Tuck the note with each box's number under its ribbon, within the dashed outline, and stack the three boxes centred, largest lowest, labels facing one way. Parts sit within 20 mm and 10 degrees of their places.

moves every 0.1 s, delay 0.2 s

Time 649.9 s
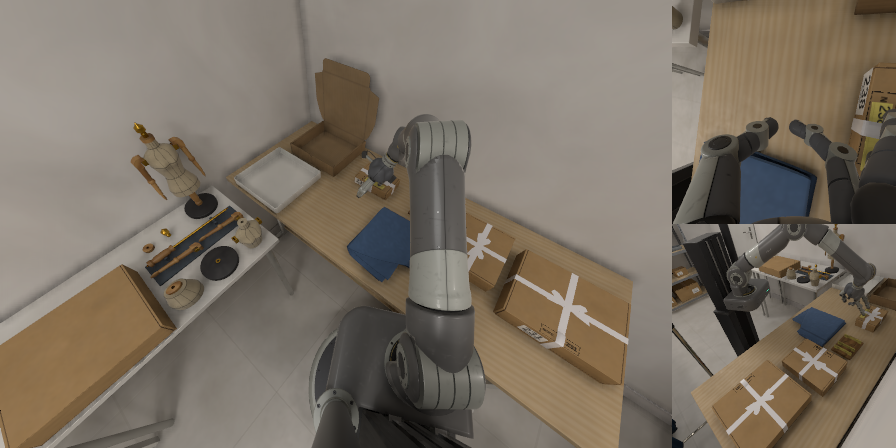C557 R527684415452588496550531581014t500480676i530624657m500517678r470625656e546569337

R501488499e497495497
R501489499
R500494499
hold
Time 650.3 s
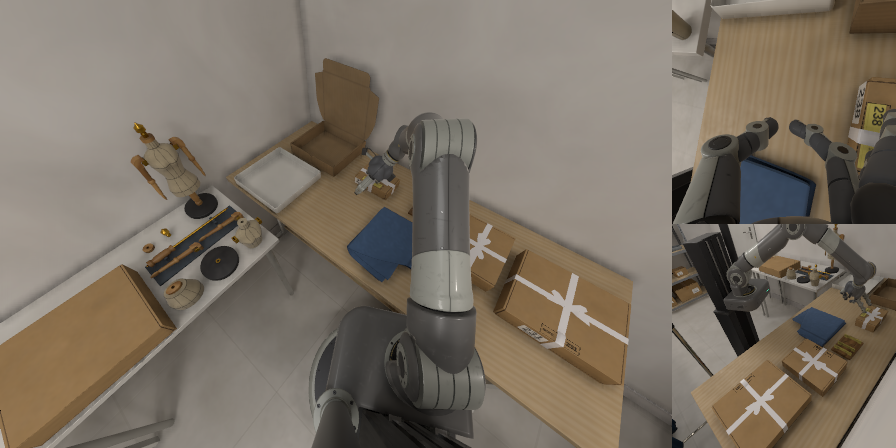C557 R526680416449586498549531582014t500480676i530624657m500517678r470624657e547567335

hold
hold
hold
R506488500503499498500t500502499m500498499
R512477500506497495500t500505499i500495504m500493498r500495504
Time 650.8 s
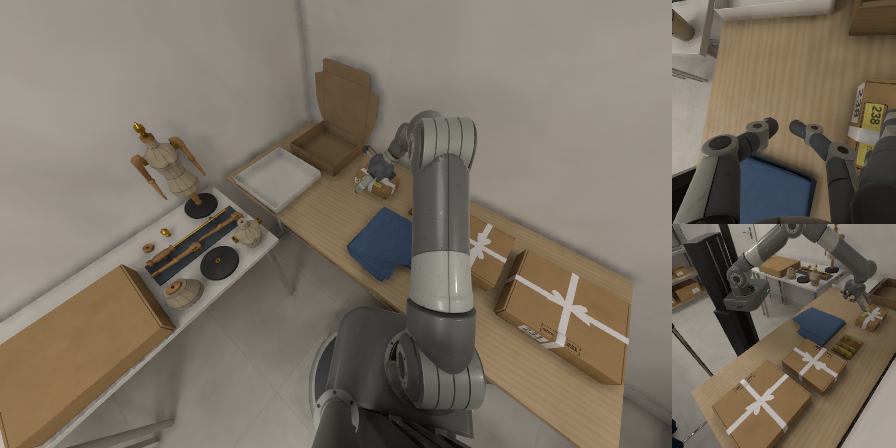C557 R526678416449586498549531582014t500480676i530624657m500517678r470624657e546566335

R518471499511494492500t500501500i500500501m500498500r500500499
R525473500514492489500t500503499i500497502m500495499r500497502
R533476500517489486500t500500501i500503498m500501500r500503498
R539480499519487483500t500503499i500499501m500496499r500499501
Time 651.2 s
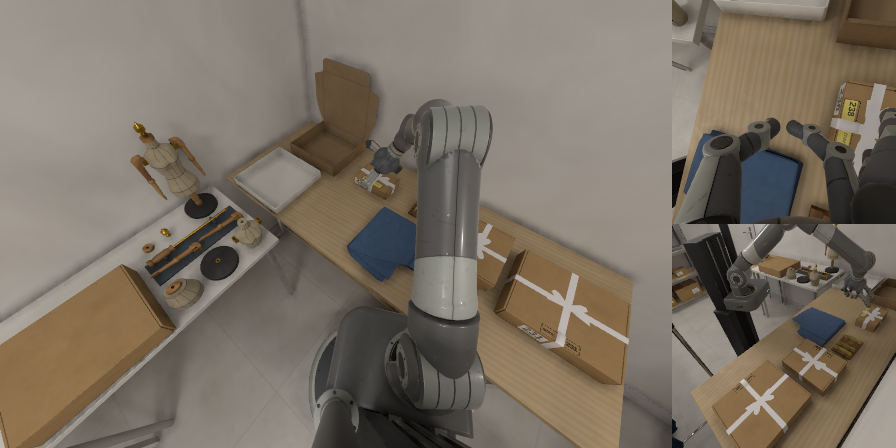C557 R532669416457590506545516588008t500483675i530622659m500514677r470622659e546559329

R544486497519485481500t500500501i500502498m500503502r500502498
R547491497517483480500m500502501r500501499
R552496496514482480500i500505496m500503501
R555499495511480481500i500505496
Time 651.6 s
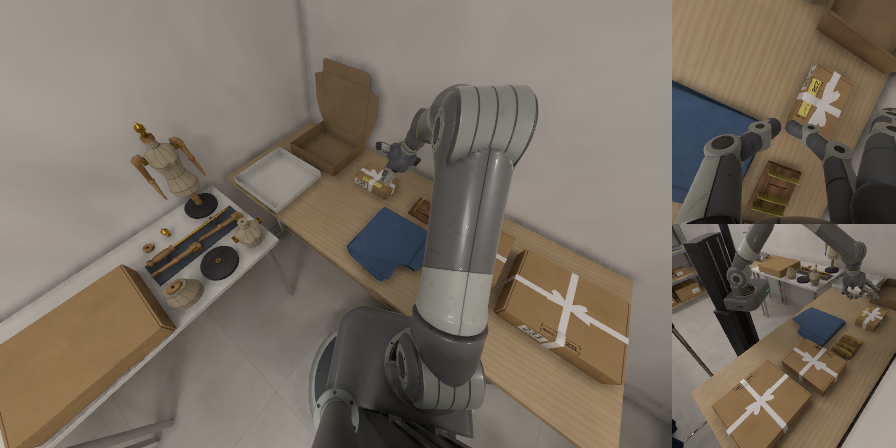C556 R551661416478594526525480595006t500484675i530620661m500513678r470623658e546546317

R557500493506478483500
R560500492501477485500
R561501492496476489500
R560503491491475493500e530517514
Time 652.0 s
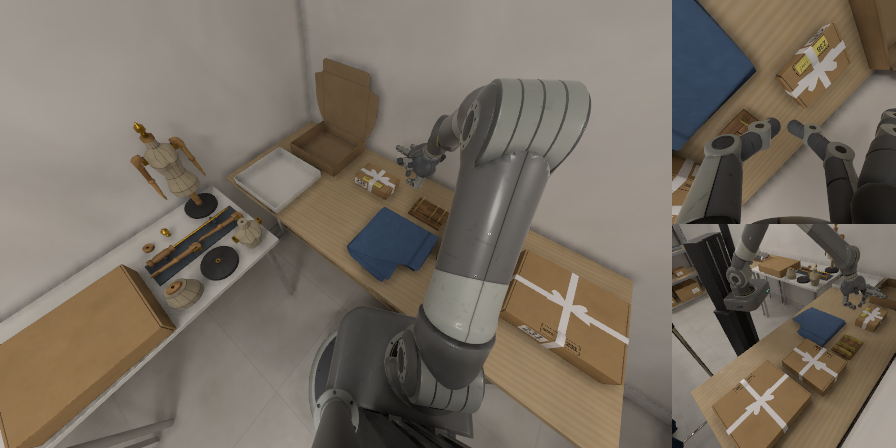C557 R576660413493594535486465592008t500483676i530624658m500515678r470625657e553541311

R558509490487475498500e534527522
R554516490485476502500
R547526491485479504500
R540534491486483505500
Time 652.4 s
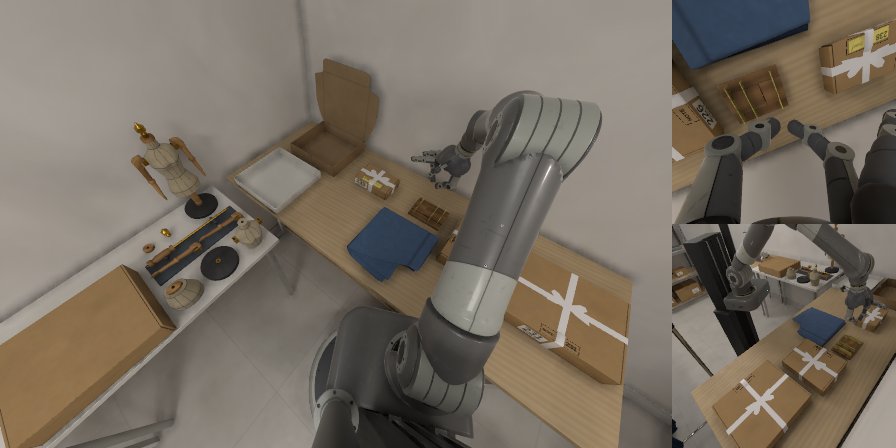C557 R602664409490598517448480583009t500483676i530624657m500515678r470625657e567549317

R530538493488486506500
R524539494490489505500
R518534495493492504500
R511525497495495503500
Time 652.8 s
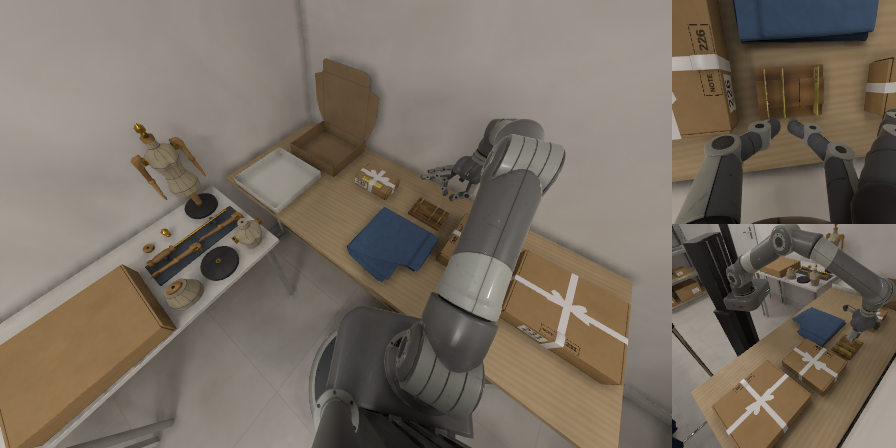C557 R618679404481598494429491570009t500483676i530624657m500515678r470625657e583572328

R506514498497497502500
R503508499
hold
R500501500
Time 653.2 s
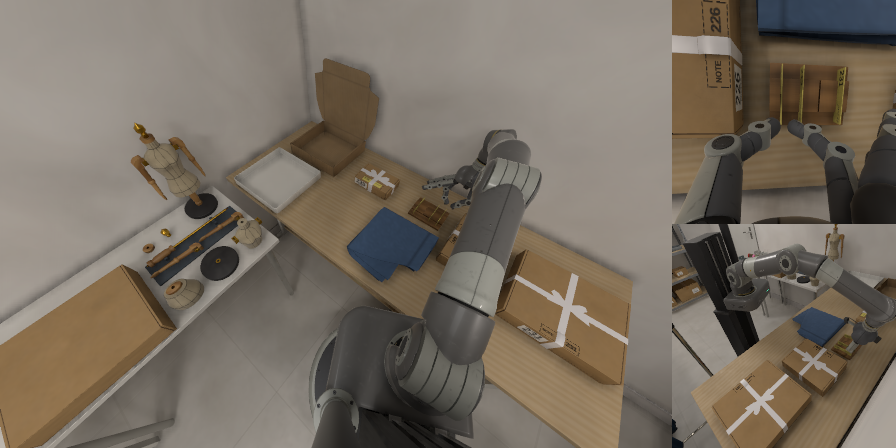C557 R623688403477596485425492565009t500483676i530624657m500515678r470625657e589590333

hold
hold
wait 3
R500507500
R500515500
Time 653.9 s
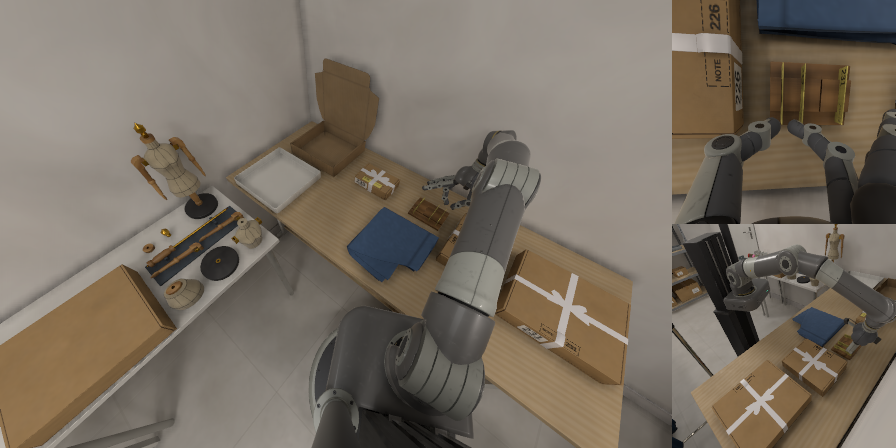C557 R623689403477596486425492565009t500483676i530624657m500515678r470625657e590591333

R500517500
R500514500
R500513500
R500512500
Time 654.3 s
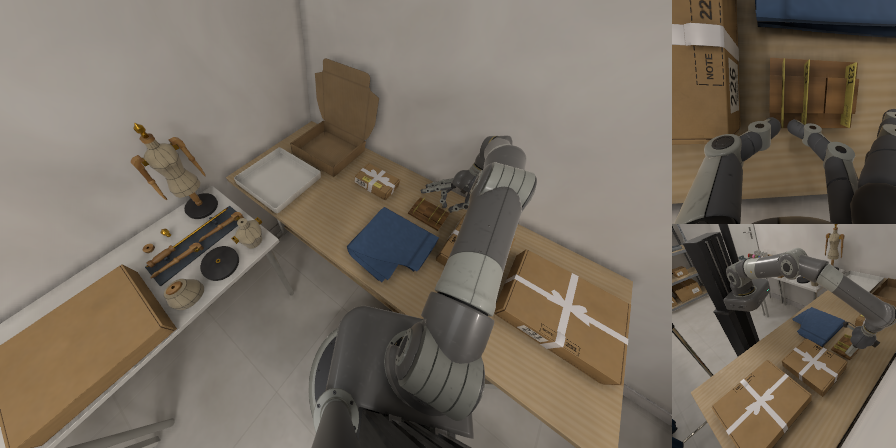C557 R623695403477596485425492566009t500483676i530624657m500515678r470625657e590594334

R500507500
hold
hold
Rt500505500m500496500
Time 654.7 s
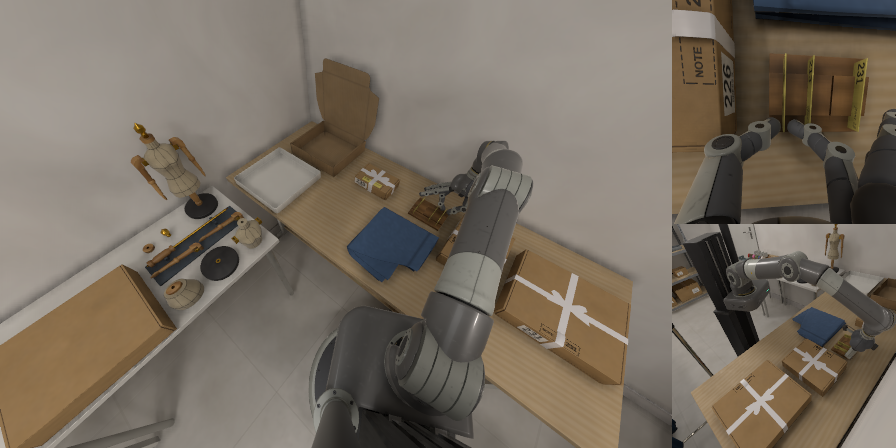C557 R623699403477596485425492566009t500483676i530624657m500515678r470625657e591596335

Rm500495500
R500500500t500506500m500495500
Rt500505500m500495500
Rt500502499m500498499
R500496500t500504498i500498502m500493497r500496503
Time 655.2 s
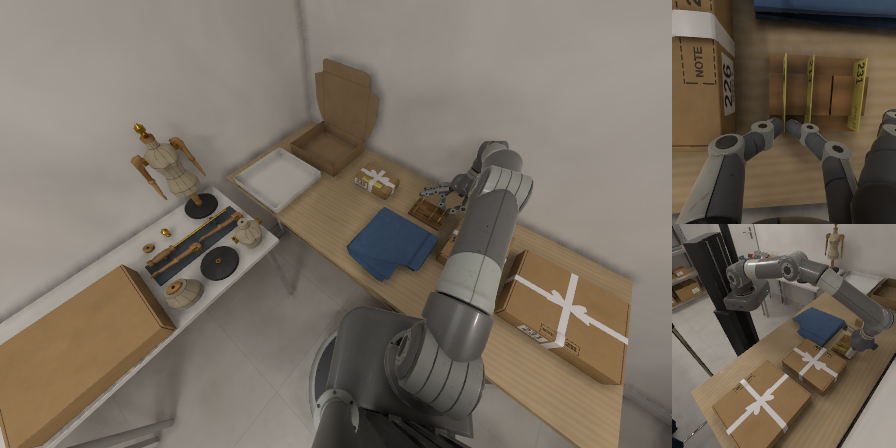C557 R623699403477596486425492566000t500487676i530624657m500511678r470625657e591596335

R500492500t500505497i500493506m500491496r500493506
R500488500i500492507r500492506
R500486500t500506498i500492507r500492506
R500479500i500492506r500492506
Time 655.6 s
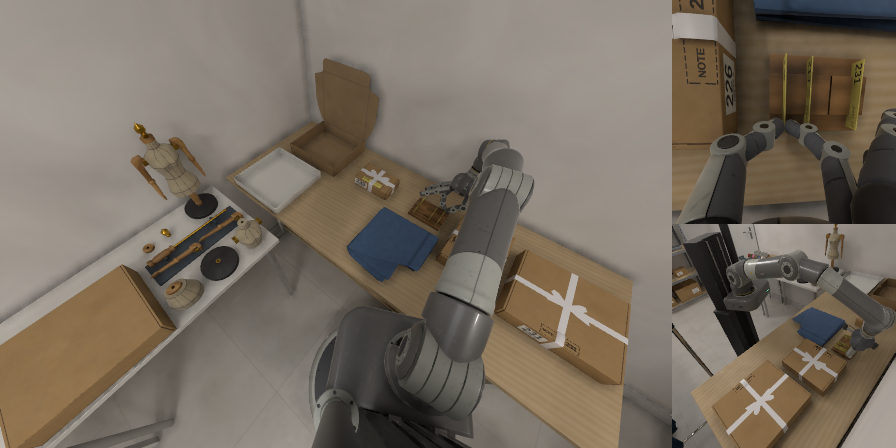C557 R623697403477596486425492566000t500489676i530622659m500510678r470621660e591595334

R500474500i500492506r500492505
R500475500t500505498i500493505r500492505
R499482500r500492505
R500491500r500492505
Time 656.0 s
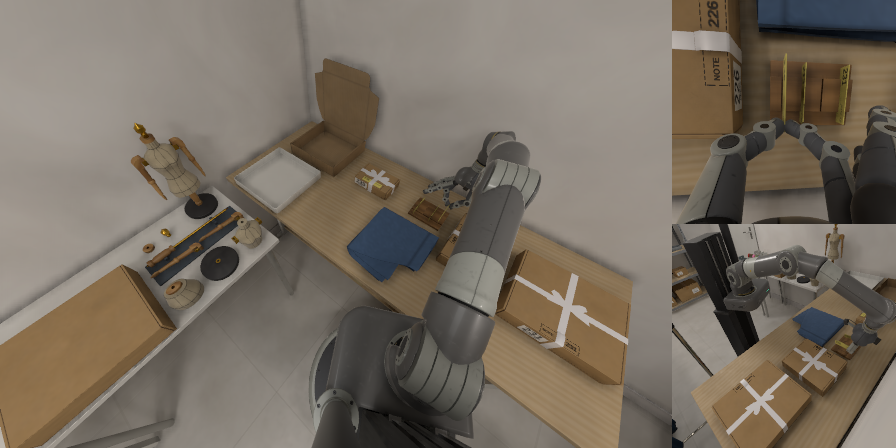C557 R624688403477596486425492565000t500489676i530612667m500510678r470611667e590590333

Rr500492504
Rr500491504
hold
R499498499500501500500
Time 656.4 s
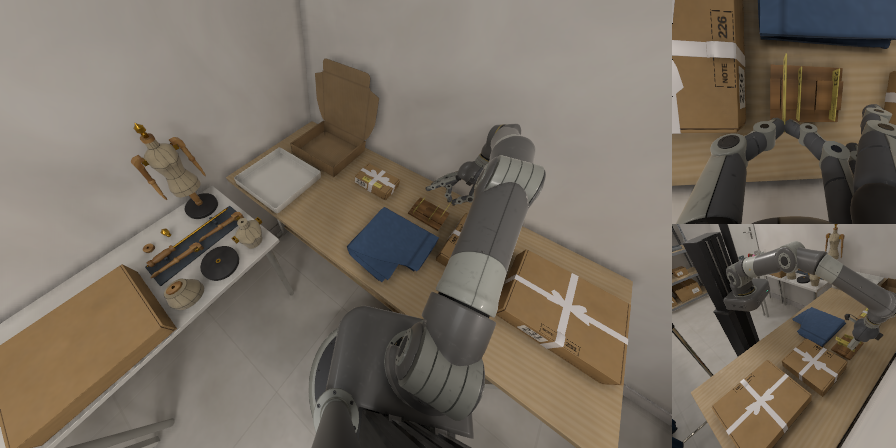C557 R623683403477596486425492565000t500489676i530608670m500510678r470602673e589588333

R499490496500506498500
R498481492501513495500
R497474489501519493500
R496472487501522493500
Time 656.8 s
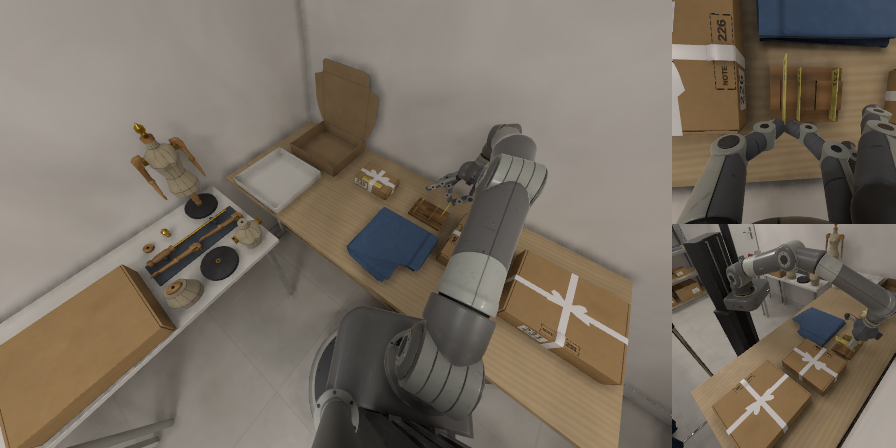C557 R623682402478597486427493569000t500489676i530608670m500510678r470596675e589585332

R497474486502525493500e476456483
R496475485503527493500e474459482
R495478484502528493500
R496483483502529494500
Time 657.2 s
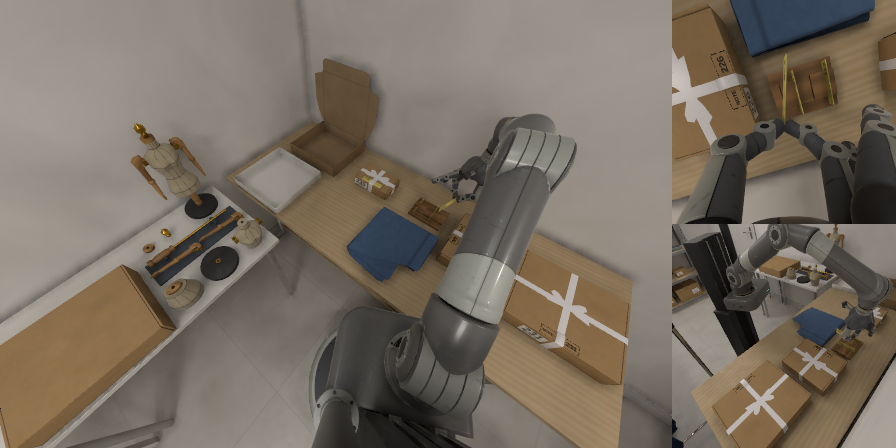C557 R622671397485599495454497589000t500489676i530608670m500510678r470596675e580565325

R496488484503530495500
R495491484503530496500
R495494484502530497500
R495496485502529498500
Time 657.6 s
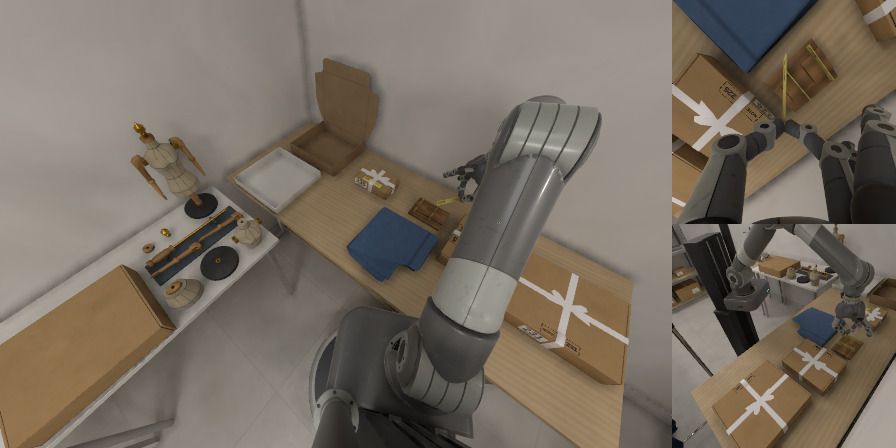C557 R620663390495600505497495600000t500489676i530608670m500510678r470596675e570550317

R495498485502529499500
R496499484502530500500
R496500484502530501500
R495500484501530501500
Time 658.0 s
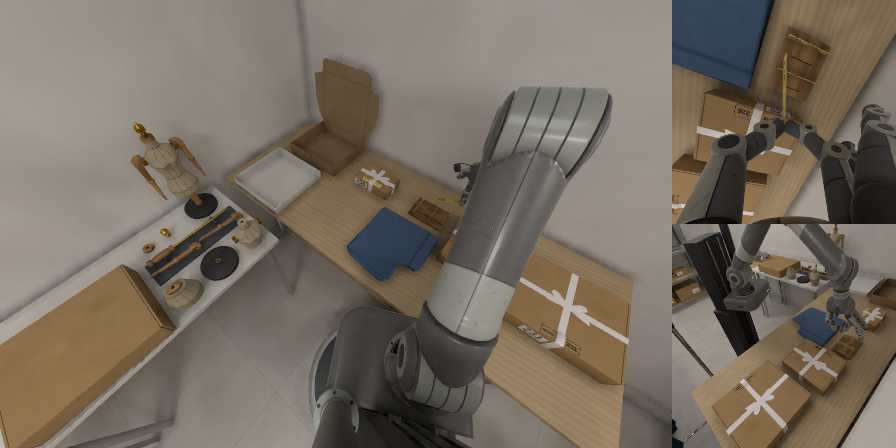C557 R618661383501600509542491590000t500489676i530608670m500510678r470596675e562543312

R495500484500530501500
R495500485500530501500
R495501485500530502500
R495502485499530502500e484500502
